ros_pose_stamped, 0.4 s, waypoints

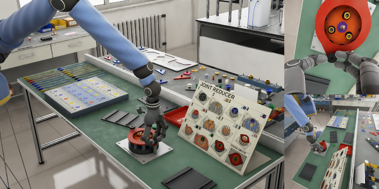R 76 -1013 76, -1 -1 -100, 95 -31 -1, 18, tips 0 -23 158, 15 19 160, -15 17 159. Base. Camera -1157 -1422 905, 85 32 -41, 32 -94 -6
pose: {position: {x: 0.0763, y: -1.0132, z: 0.0758}, orientation: {x: 0.810, y: 0.586, z: -0.005, w: 0.000}}
gripper: {position: 0.0184}
thumb: {thumb_x: 0.0000, thumb_y: -0.0229, thumb_z: 0.1584}
index: {index_x: 0.0152, index_y: 0.0188, index_z: 0.1604}
middle: {middle_x: -0.0152, middle_y: 0.0173, middle_z: 0.1595}
base: {forward: 0.0000, left: 0.0000, turn_left: 0.000}

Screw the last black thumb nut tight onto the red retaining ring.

pose: {position: {x: 0.0764, y: -1.0107, z: 0.0752}, orientation: {x: 0.977, y: 0.211, z: -0.002, w: 0.001}}
gripper: {position: 0.0034}
thumb: {thumb_x: 0.0000, thumb_y: -0.0177, thumb_z: 0.1563}
index: {index_x: 0.0152, index_y: 0.0140, index_z: 0.1585}
middle: {middle_x: -0.0152, middle_y: 0.0145, middle_z: 0.1585}
